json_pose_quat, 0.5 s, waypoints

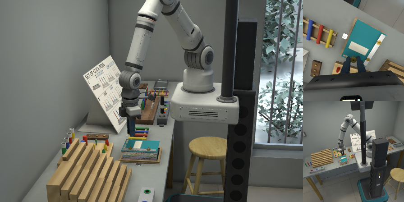R 304 375 877, 0 0 -100, -55 83 0, 19. Base. Camera -53 1874 1531, 17 -93 -32, -98 -18 0
{"arm": {"position": [0.304, 0.375, 0.877], "rotation": [0.000, 0.289, -0.957, 0.002], "gripper": 0.019}, "base": [0.000, 0.000, 0.000]}

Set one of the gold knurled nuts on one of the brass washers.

{"arm": {"position": [0.288, 0.418, 0.869], "rotation": [-0.001, 0.409, -0.912, 0.002], "gripper": 0.014}}
